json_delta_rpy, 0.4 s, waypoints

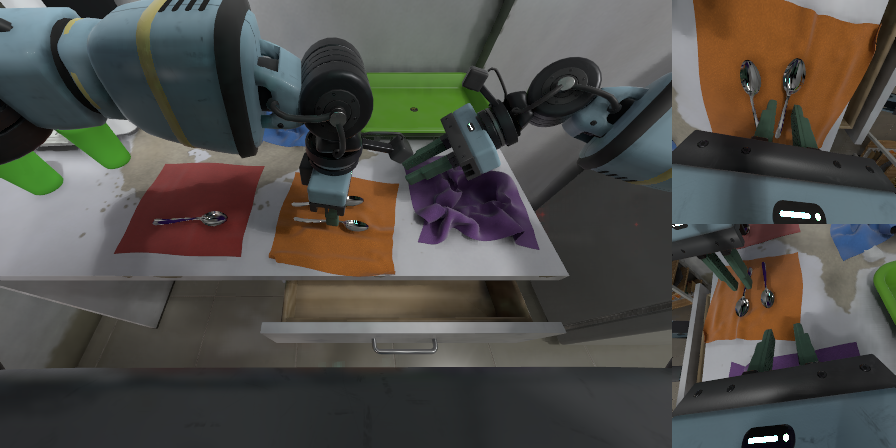R 549 -138 183, -2 77 -64, 100 1 -1, 28. L 474 2 158, 1 1 -100, -98 18 -1, 22. Base. Head 0 57. Camera 234 0 495, 54 0 -84, 0 -100 0

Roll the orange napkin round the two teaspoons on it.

{"right": {"position": {"x": -1.0, "y": 0.0, "z": 1.0}, "rotation": {"roll": 0.1, "pitch": 0.0, "yaw": -0.5}}, "left": {"position": {"x": 2.0, "y": 0.0, "z": -18.0}, "rotation": {"roll": 0.0, "pitch": 0.1, "yaw": 0.9}}, "base": {"forward": 0.2, "left": -0.3, "turn_left": 0.0}, "head": {"pan": -0.1, "tilt": -0.1}}
